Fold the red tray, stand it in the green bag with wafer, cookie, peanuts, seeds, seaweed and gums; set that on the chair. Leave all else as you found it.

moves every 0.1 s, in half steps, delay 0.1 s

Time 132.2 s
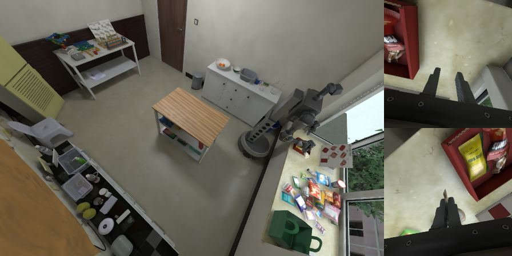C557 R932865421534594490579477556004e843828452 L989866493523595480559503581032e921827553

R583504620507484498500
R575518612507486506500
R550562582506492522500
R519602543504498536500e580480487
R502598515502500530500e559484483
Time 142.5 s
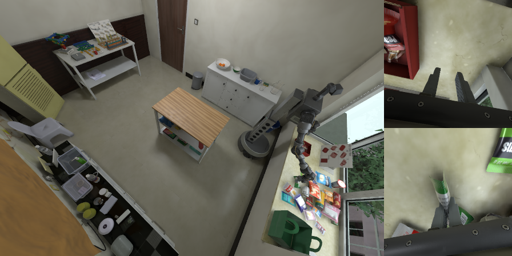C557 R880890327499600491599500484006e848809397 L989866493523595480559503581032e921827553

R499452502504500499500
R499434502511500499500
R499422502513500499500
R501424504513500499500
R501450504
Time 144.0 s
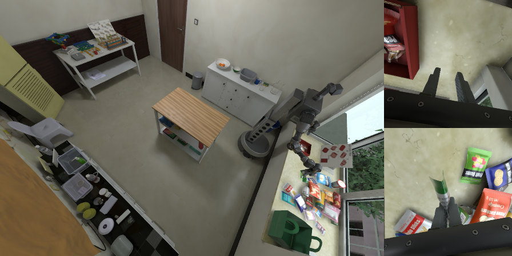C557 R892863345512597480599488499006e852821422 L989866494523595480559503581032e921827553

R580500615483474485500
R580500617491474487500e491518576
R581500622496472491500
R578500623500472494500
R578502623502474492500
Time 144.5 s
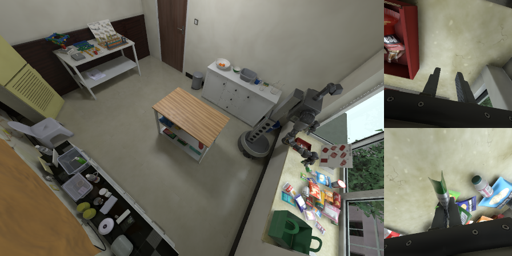C557 R913863376526594476595480524006e848826442 L989866493523595480559503581032e921827553

R579500621502474492500
R579500621502474492500
R577500621502474492500
R578500623502474492500
R577500621502474492500
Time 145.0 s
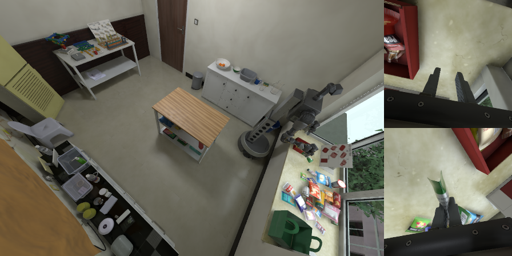C557 R933862407536592484586474544006e846827446 L989866493523595480559503581032e921827553

R576500623504472493500
R576500623504472495500e536494491
R576502623504474499500e550492491
R573508620504480507500
R568518616507486519500
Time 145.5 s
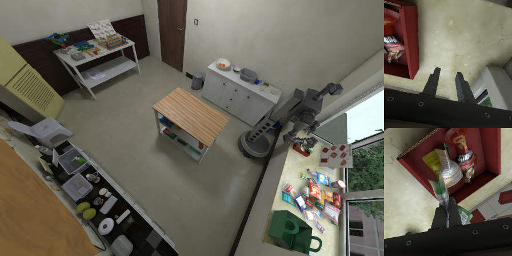C557 R952863438539592495574471561006e856825444 L989866493523595480559503581032e921827553

R545558585507492529500
R518600547504496536500
R500604515502500530500
R498570501501500513540
R497536497499500502540
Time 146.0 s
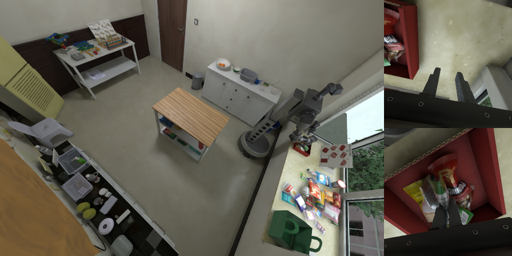C557 R958883450517598500577487563006e873820445 L989866493523595480559503581032e921827553

R498510499500500500540
R500500500500500500540
hold
hold
hold
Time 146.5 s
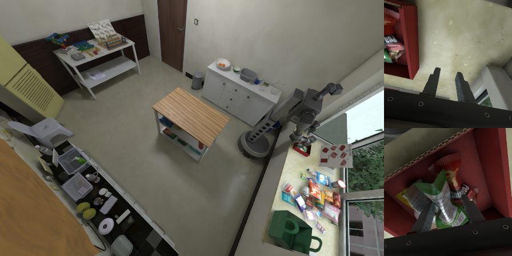C557 R958884450517598499576487563059e873820444 L989866493523595480559503581032e921827553

hold
hold
hold
hold
R498486499
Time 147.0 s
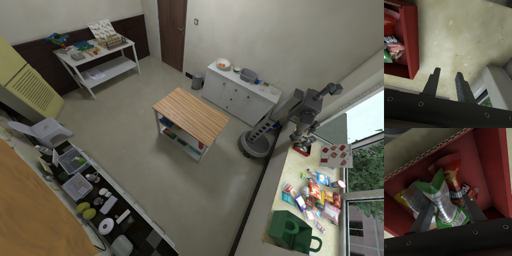C557 R958884450517598499576487563059e873820444 L989866493523595480559503581032e921827553

R499464498501500498500
R502426492500500484500
R501400480500502471500
R483420441498512470500
R467460402497524481530
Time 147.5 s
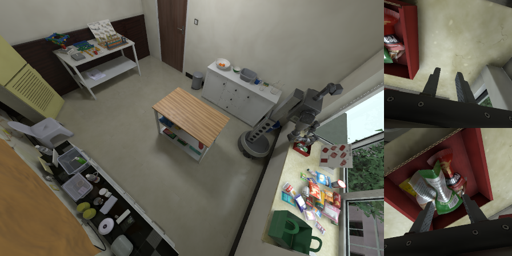C557 R958868447530595499575477562059e867822446 L989866493523595480559503581032e921827553

R457488378499534489500
R456498374503540497500
R454500375504544501500
R451500377503544505500
R450500374505546505500
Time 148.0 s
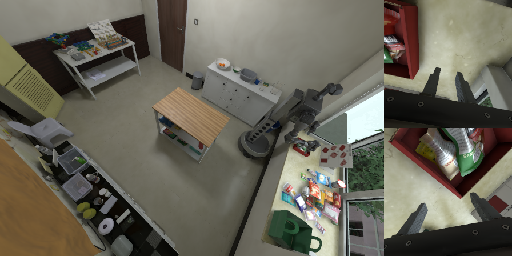C557 R945865413533594488591472531089e855825442 L989866493523595480559503581032e921827553

R450502374507546506500
R449502376506546508500
R451500378508544510500
R452500381509544511500
R450500380512544510500
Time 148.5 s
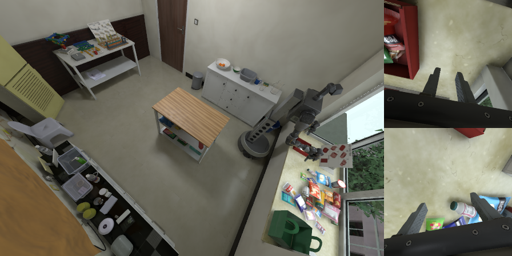C557 R932866381520597484597478490089e859823434 L989866493523595480559503581032e921827553

R448502380515544512500
R449508384519542515500
R451530391521536520500
R456546405521528520500e531442394
R472534443515514512500
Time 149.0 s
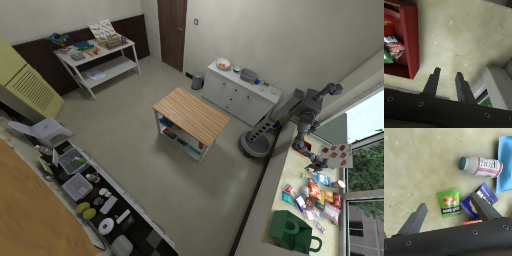C557 R920870355504600496590495458089e866816418 L989866493523595480559503581032e921827553

R489512480
R498500501500500500500
hold
R502500501
hold
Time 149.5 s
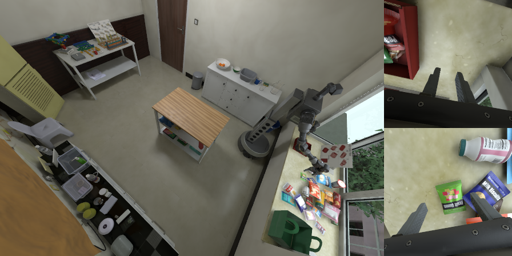C557 R918873350500600500589500454089e868811409 L989866494523595480559503581032e921827553

R503522497488500507500
R504556495466500518500
R501578496459500520500
R497568495474500512500
R499548496491500504500
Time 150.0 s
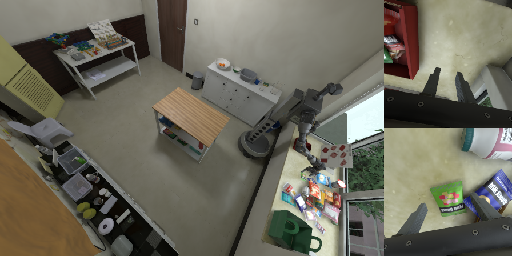C557 R918886349489597479589500454089e866810406 L989866493523595480559503581032e921827553

R500532500
R501520502
hold
R500502500500500500460
R500500500500500500460
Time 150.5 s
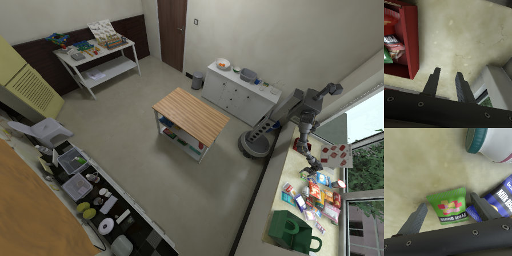C557 R918891349489597478589500454089e868809406 L989866493523595480559503581032e921827553

R500500500500500500460
hold
R500500500500500500460
R500500500500500500490
R500500500500500500490
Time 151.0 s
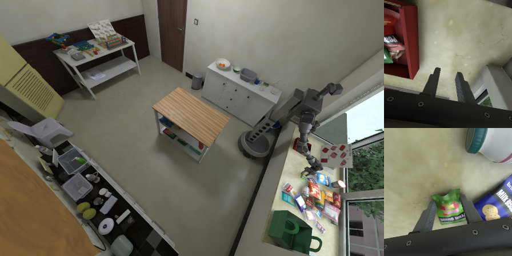C557 R918891349489597478589500454039e868809406 L989866493523595480559503581032e921827553

R500500500500500500490
R500500500500500500490
R499498502500500500490
R499498502500500500490
R498500499500500500493
